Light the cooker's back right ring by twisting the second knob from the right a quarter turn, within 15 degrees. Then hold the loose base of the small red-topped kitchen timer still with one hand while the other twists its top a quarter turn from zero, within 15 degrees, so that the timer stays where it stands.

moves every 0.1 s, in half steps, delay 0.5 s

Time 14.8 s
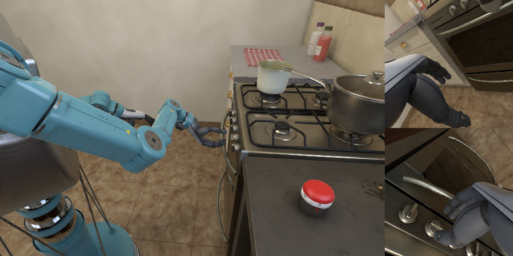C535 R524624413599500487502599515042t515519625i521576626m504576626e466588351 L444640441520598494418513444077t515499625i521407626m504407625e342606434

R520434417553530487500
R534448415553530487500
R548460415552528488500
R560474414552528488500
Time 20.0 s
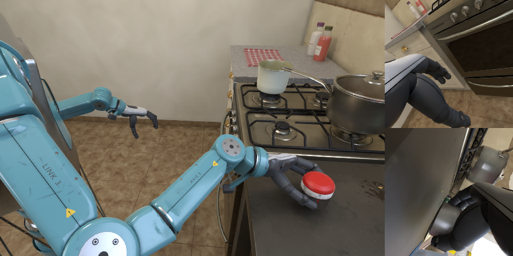C535 R565598329571536440564501577053t515512624i522581625m504580625e466580288 L449633440523597493418516445077t515499625i521407626m504407625e344606434

R410502599483466481500 L568408461496508486500e582460523
R418502602483464481500 L565408454496506486500e581468495
R425504603480462480500 L563412444496506486500e578472474
R431502607478460479500 L560412438496506486500e575470467
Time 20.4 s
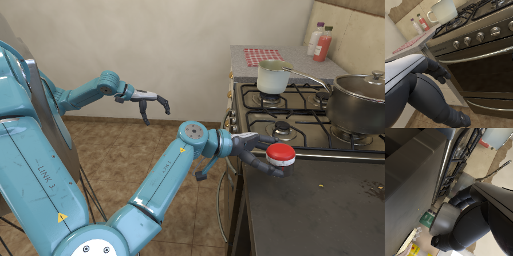C535 R548591345584523452549504587053t515512624i522581625m504580625e462579284 L464613436533594490417523448077t515499625i521407626m504407625e360602446

R440502612478458479500 L559414435496506486500e575454482
R448502610478458479500 L557416431496506486500e578432509
R462502591481464482500 L559420430496504486500e578412522
R473502567486474489500 L560432432496504486500e572406519
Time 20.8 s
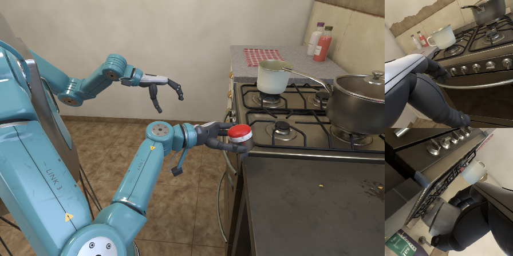C535 R530591367596506473527511596053t515512624i522581625m504580625e458585288 L479594427541590485418530452077t515499625i521407626m504407625e378594451

R488500536493486494500 L552472449498504490500e549426511
R497502512 L540512471e526454508
R501500502500498500500 L524520489e511480504
L507510497e502496504
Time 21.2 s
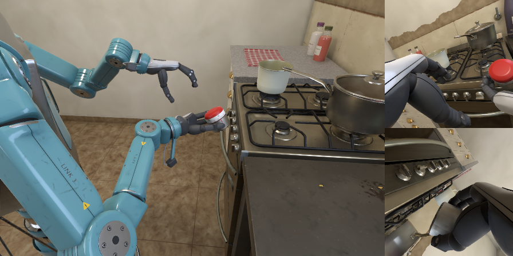C535 R517591391599489502501525597053t515513624i522581625m504580625e460589295 L492575412549585481419536454077t515499625i521407626m504407625e395583447

hold
hold
L511526495t500499500i500501500m500501500e502494504
L522552490t500497500i500502500m500502500e506486504
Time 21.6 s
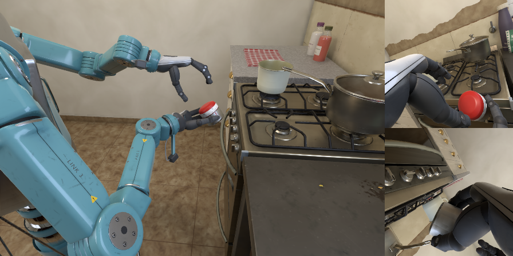C535 R515591398598485511494529595053t515513624i522581625m504580625e462590299 L502571403553582480420540455077t515499625i521407626m504407625e406568450

L526554489499500498500t500499500i500501500m500501500e509484500
L522542490t500496500i500503500m500502500e509482496
L518532492t500501500i500500499m500501500e511482495
L515524494i500499500m499500500e511482495
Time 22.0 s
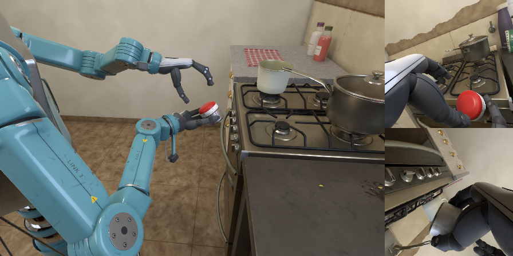C535 R515591398598485512493529595053t515513624i522581625m504580625e462590299 L502572403553582479420540455077t515499625i521407626m504407625e407567450

L509514496m500499500e507488497
hold
hold
Lt500499500i500502500m500503500
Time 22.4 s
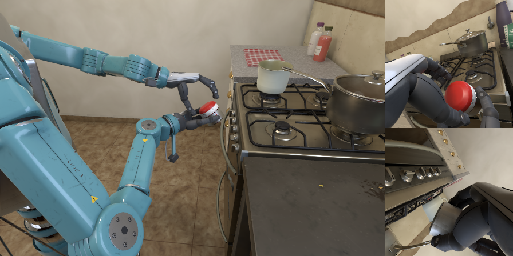C535 R515591398598485512493529595053t515513624i522581625m504580625e462590299 L508583401554582479421541455072t515496625i521409626m504409625e409564450

Lt500497500i500504500m500505500
Li500504500m500505500
Lt500497500i500504500m500505500
Lt500497500i500504500m500505500
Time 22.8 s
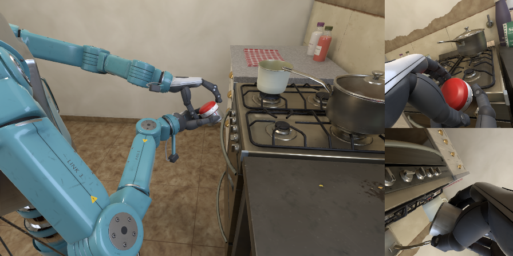C535 R515591398598485512493529595053t515513624i522581625m504580625e462590299 L509585400554582479420541455075t515498625i521408626m504408625e410561449

Lt500497500i500504500m500505500
Lt500497500i500504500m500505500
Lt500497500i500505500m500505500
Lt500497500m500500499
Lt500497500i500500499m500499500
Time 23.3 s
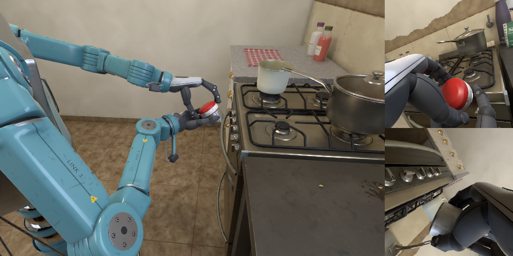C535 R515591398598485512493529595053t515513624i522581625m504580625e462590299 L509585400554582479420541455068t515495625i521412626m504414625e410561449

Ri498478496m501489498 Lt500495500i500504500m500503500
Lt500487499i500509499m500506499
L500500500504506498500t501481498i500514499m500508499
L500500500519530494500e496476530
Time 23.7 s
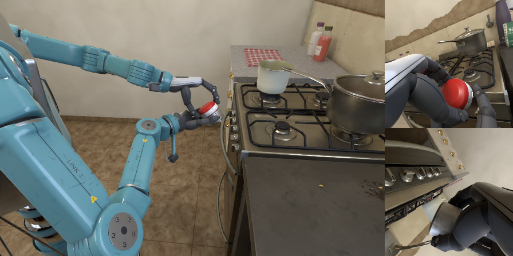C535 R515591398598485512493529595053t515513624i522581625m504580625e462590299 L509585400554582479421541455059t515492625i521417626m504419625e410561449

L500500500537556486500t501480497i499515498m500509498
L498500501545568482500e491450554
L498502501547572482500
L500500500547574482500m501508499
L500500500547574482500
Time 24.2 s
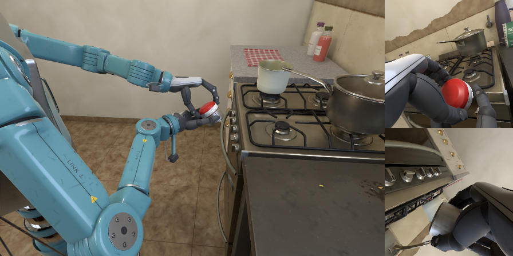C535 R515591398598485512493529595053t515513624i521581625m504580625e462590299 L509585400554582479420541457056t515490625i521418625m504420625e410561450

L498500501547572482500
L500498500547572482500
L500498500547572482500e523460463
L500498500544566485500e522496460
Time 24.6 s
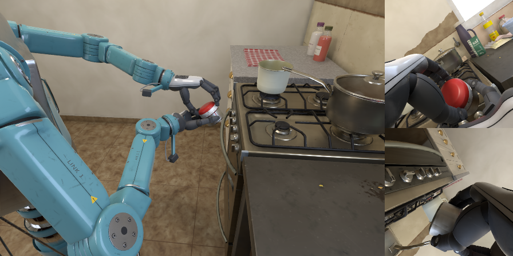C535 R515592398598485512493529595053t516513624i521581625m504580625e462590299 L510585400554582479418556509055t516490624i521419625m504421625e409551459

L497504503529542491500
hold
hold
hold
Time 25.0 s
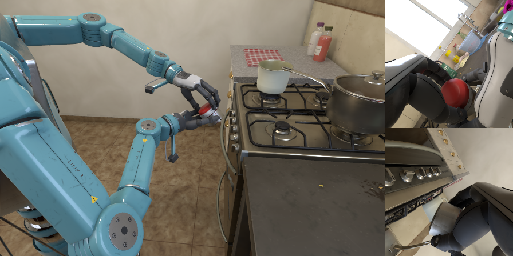C535 R515591398598485512493529595053t516513624i521581625m504580625e462590299 L510585400554581479447553566055t516490624i521419625m504420625e412536459

Lt500490499i500507499m500504499
Lt501500500i500501500m500501500
Lt500501500i500499500m500499500
Lt500502500i500499500m500499500
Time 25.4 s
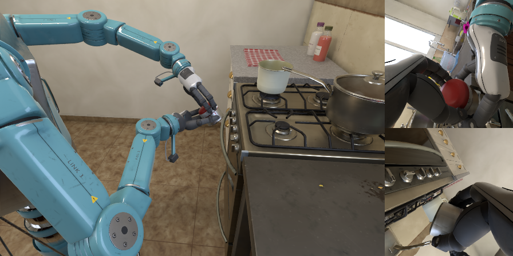C535 R515592398598485512493529595053t514513624i521581625m505580626e462590299 L509585400554581479475539589055t516490624i521419625m504421625e415535453

Lt500502500i500499500m500498500
L500500500t500503500i500498500m500498500
Lt500508500i500493500m500491500
Li500493500m500490500
Lt499508500i500496500m500494500
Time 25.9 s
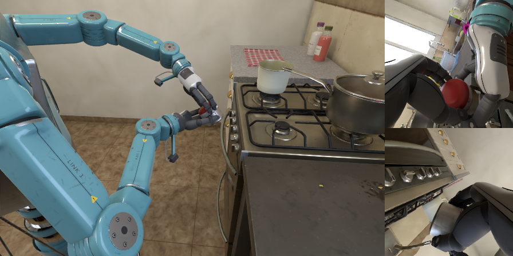C535 R515591398598485512493529595053t514513624i521581625m505580626e462590299 L509585400554581479475539588059t516491624i521417625m504419625e415535453

Lt499508500m500499500
L495494504i500501500m500502500
L486480508t499508499
L473462514e480474539
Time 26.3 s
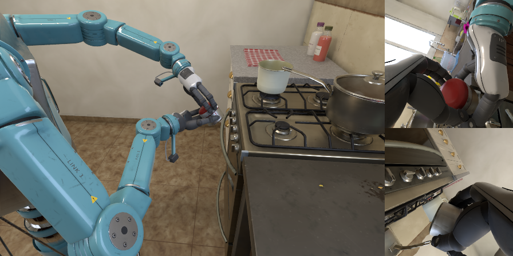C535 R515591398598485512493529595053t515513624i521581625m505580626e462590299 L509585400554581479475540588066t516493624i521412625m504412626e415535453

L460444518t500502499e469464553
R506500489501502502500 L450438526t500496500e461454559
R517500469504508505500 L446444535
R531498441508516508500 L450456535t500496501
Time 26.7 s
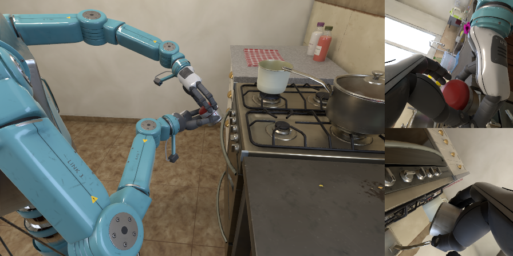C535 R515592398598485512493529595053t515513624i521581625m505580626e462590299 L509584400554581479475540588072t515497625i521410625m504410625e414535454

R543498415512522512500 L461468530
R551498399515526513500 L476480519
R556498394515528513500 L488492508
R558498393515530515500
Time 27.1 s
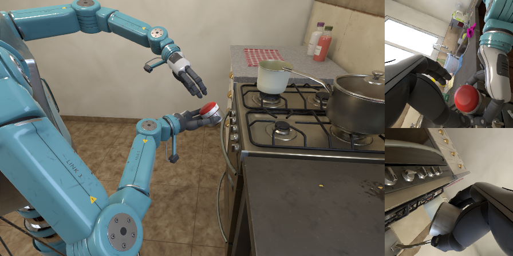C535 R516591396598486510494528596053t515513624i521581625m505579626e462589298 L500573405554581479475540588074t515499624i521410625m504410625e408527464

R559496395515530515500e500462456 L500500500
R563496400515532515500e506462464
R569496404518534516500e509468476
R578496409519538518500e513478490
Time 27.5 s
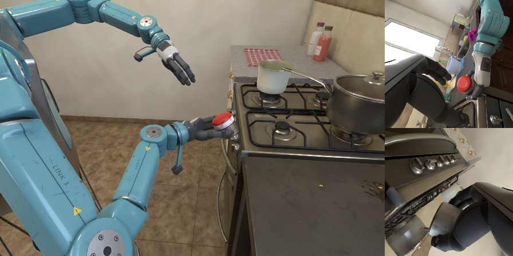C535 R525591378600494493508520598053t515513624i521581625m505579626e460585289 L493567411554581479475540588072t515497625i521410625m504410625e401520472

R585496414520540520500e519486504
R587496424520538520500e524492515
R584496432519536518500e528496523
R573508442518532516500e526504528
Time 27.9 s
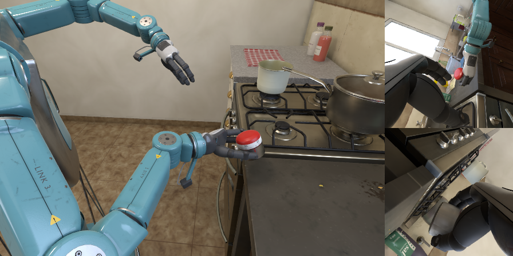C535 R538591355596507472528511596053t515513624i521581625m504579626e460577279 L493567411554581479475540588072t515496625i521410625m504410625e400520473

R559526454515526513500e517512529
R538542472509516509500e508518527
R518546487504508505500e500520520
R505544496
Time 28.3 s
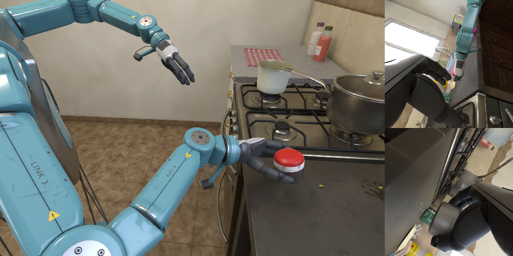C535 R556591336582526449552503585053t515513624i521581625m504579626e464573279 L493567411554581479475540588072t515496625i521410625m504410625e400520473

R500538500
R501526502
R501512502
R498502501
